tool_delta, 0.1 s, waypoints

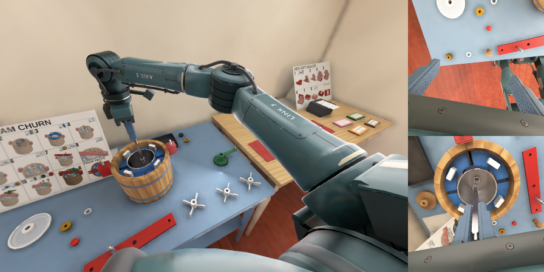R -237 299 378, -1 100 0, 43 0 -90, 9. L -451 235 93, 0 100 -1, 99 1 11, 110. Base. Head -26 39. Camera 565, 0 63 78, 100 0 0

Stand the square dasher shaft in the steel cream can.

R500501522500500500491 L500500500500499500500 B500500500 E501500
